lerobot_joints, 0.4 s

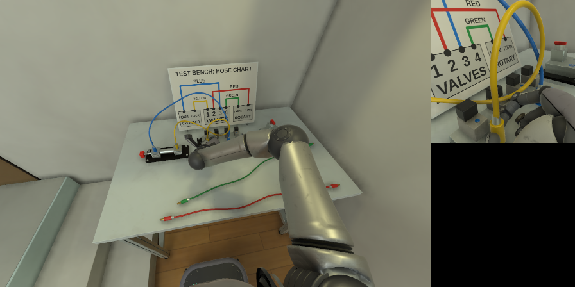R joints 99 17 53 94 35 81 7, 618 -53 52, 76 21 -61, 30 -95 5, 3, tips 19 27 91, 19 47 91, 6 38 52, -9 37 47. Torso joints 759. Base. Camera 129 -13 581, 66 -10 -74, -15 -99 0
{"j1.pos": 99.1, "j2.pos": 17.4, "j3.pos": 52.7, "j4.pos": 94.2, "j5.pos": 34.8, "j6.pos": 81.2, "j7.pos": 7.3, "grip.pos": 4, "thumb_x.pos": 18.6, "thumb_y.pos": 26.7, "thumb_z.pos": 90.5, "index_x.pos": 18.9, "index_y.pos": 47.2, "index_z.pos": 91.5, "middle_x.pos": 5.7, "middle_y.pos": 37.9, "middle_z.pos": 52.4, "ring_x.pos": -8.6, "ring_y.pos": 36.7, "ring_z.pos": 46.5, "t1.pos": 759.4, "forward.pos": 0.0, "left.pos": 0.0, "turn_left.pos": 0.0}

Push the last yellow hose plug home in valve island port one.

{"j1.pos": 98.3, "j2.pos": 17.0, "j3.pos": 52.3, "j4.pos": 93.5, "j5.pos": 34.4, "j6.pos": 80.8, "j7.pos": 7.7, "grip.pos": 0, "thumb_x.pos": 19.1, "thumb_y.pos": 43.8, "thumb_z.pos": 81.3, "index_x.pos": 19.2, "index_y.pos": 32.2, "index_z.pos": 81.3, "middle_x.pos": 5.7, "middle_y.pos": 37.9, "middle_z.pos": 52.3, "ring_x.pos": -8.6, "ring_y.pos": 36.8, "ring_z.pos": 46.4, "t1.pos": 759.2, "forward.pos": 0.1, "left.pos": -0.1, "turn_left.pos": 0.0}
